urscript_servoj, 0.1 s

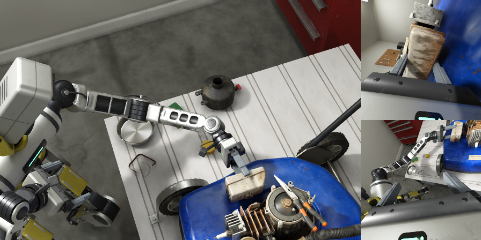R joints 97 40 -38 109 -60 89 21, 328 -69 550, 11 76 -64, 92 -32 -23, 110. L joints 43 31 -16 62 106 -42 21, 690 271 266, 80 -60 -6, -4 4 -100, 62. Torso joints 259. Camera 966 -480 1823, -30 46 -83, 89 45 -7
servoj([1.6972, 0.7059, -0.6547, 1.9072, -1.0515, 1.5548, 0.3639]) # right
rq_move(0) # right
servoj([0.7501, 0.5497, -0.2711, 1.0882, 1.8420, -0.7329, 0.3671]) # left
rq_move(111) # left
set_torso([0.259])

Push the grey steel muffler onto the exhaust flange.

servoj([1.6965, 0.7073, -0.6535, 1.9088, -1.0505, 1.5544, 0.3641]) # right
servoj([0.7989, 0.4768, -0.2742, 0.9959, 1.8406, -0.7225, 0.3007]) # left
rq_move(134) # left
